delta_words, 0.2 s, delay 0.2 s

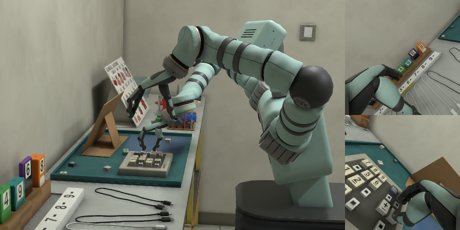R -64 555 1958, -10 100 1, -98 -10 15, 24, tips 10 23 103, 18 59 105, 3 59 105. L -40 298 1352, 0 100 0, 100 0 -8, 81, tips 13 10 103, 18 -89 104, 3 -90 105. Base. Camera 616, 1 22 98, 100 -3 0

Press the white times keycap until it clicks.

R left 3 down 11 away 2 tipaway 0 open 8t504492503i500503500m500503500 L left 4 down 1 away 1 tipaway 0 B500500500
